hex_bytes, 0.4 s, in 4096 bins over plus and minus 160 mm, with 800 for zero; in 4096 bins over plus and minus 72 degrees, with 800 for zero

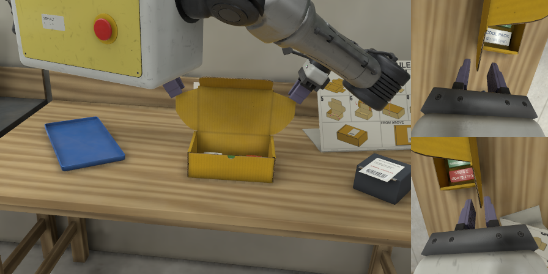R 274 394 1193, -50 86 7, 7 -4 100, 21. L -79 392 1225, 50 87 -1, -10 4 -99, 36. Base. Camera 608, 1 41 91, 100 -2 0

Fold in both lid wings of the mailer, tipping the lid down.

8048229BC80E8057E6FFB8058099CE80C7FD807FFF800800800
